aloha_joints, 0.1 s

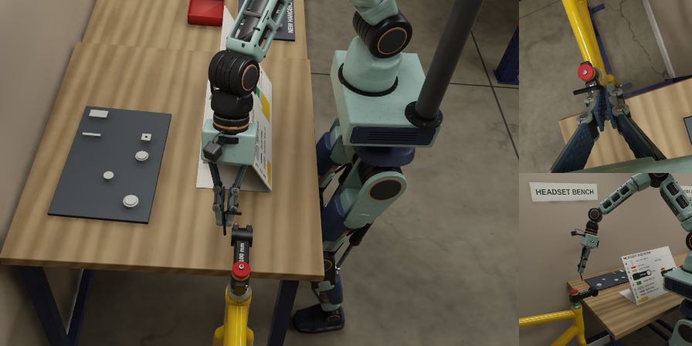R joints -16 30 37 101 -6 37 -32, 388 445 262, 2 38 -93, 99 -14 -3, 5. Torso joints 436. Base. Camera 427 1128 1167, -9 -65 -75, -100 5 8
[-0.276, 0.526, 0.645, 1.755, -0.099, 0.650, -0.553, 0.03, 0.436, 0.000, 0.000, 0.000]

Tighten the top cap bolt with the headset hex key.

[-0.212, 0.610, 0.772, 1.747, -0.084, 0.595, -0.775, 0.00, 0.436, 0.000, 0.000, 0.000]
